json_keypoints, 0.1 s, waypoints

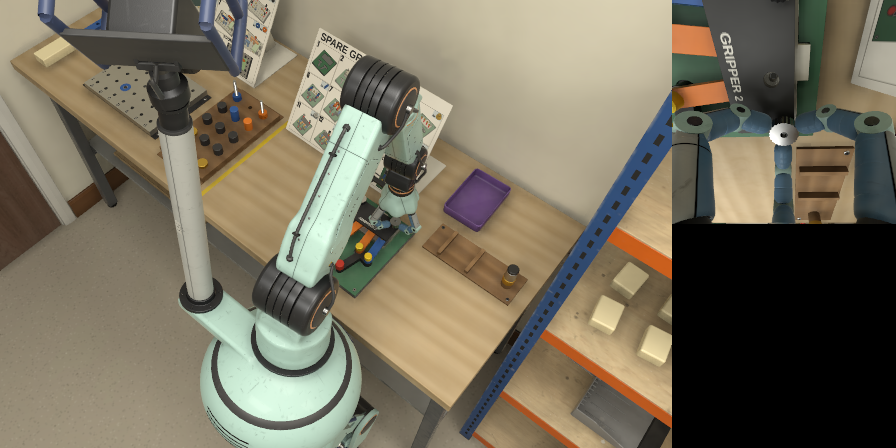R 376 46 45, -1 0 -100, 84 -54 -1, 26, tips 0 -22 131, 18 10 132, -18 10 132. Base. Camera -372 -378 1322, 43 35 -83, 64 -77 0
{"arm": {"points": [376.6, 46.4, 164.9, 356.2, 58.5, 45.1, 394.8, 33.9, 44.8], "thumb": [0.0, -21.5, 131.0], "index": [17.8, 10.3, 131.7], "middle": [-18.3, 9.6, 131.8]}, "base": [0.0, 0.0, 0.000]}

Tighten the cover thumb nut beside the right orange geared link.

{"arm": {"points": [376.0, 47.0, 165.1, 352.5, 47.9, 45.2, 398.0, 44.6, 44.9], "thumb": [0.0, -21.8, 130.9], "index": [17.6, 10.0, 131.6], "middle": [-18.1, 9.6, 131.7]}, "base": [-0.2, 0.4, 0.000]}
